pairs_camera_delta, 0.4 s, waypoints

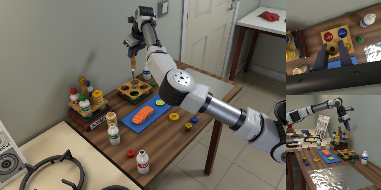R -49 -194 1045, -25 52 82, 74 -44 51, 22. Base. Camera 735, -5 -79 -62

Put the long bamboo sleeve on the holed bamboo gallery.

position x=-5 y=-1 z=+7 rotation rx=+0.5 ry=+0.0 rz=+0.0 grip=-10
